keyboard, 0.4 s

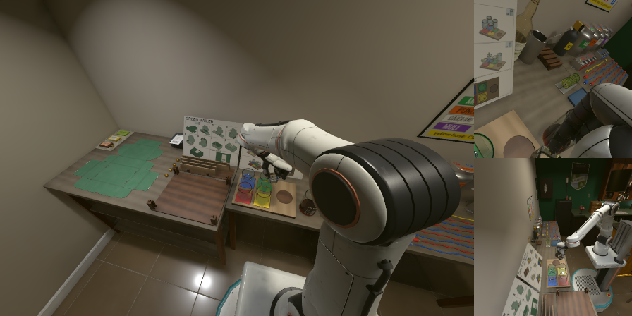R 182 591 497, 1 100 -1, 99 -1 13, 20, tips 22 37 176, 22 93 178, 9 64 89, -14 60 80, -31 59 73. Base. Camera 816, 0 69 72, 100 0 0

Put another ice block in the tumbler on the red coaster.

> a107 f6 w13 i1 q16 x15
